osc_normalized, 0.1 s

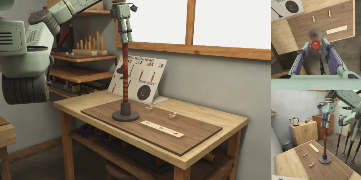R 686 271 1147, 15 0 -99, 1 -100 0, 39. Base. Camera 165 -726 1190, 49 84 -25, 87 -50 0

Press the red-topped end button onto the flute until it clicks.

[0.000, 0.000, 0.000, 0.000, 0.000, 0.000, 0.30, 0.000, 0.000, 0.000]
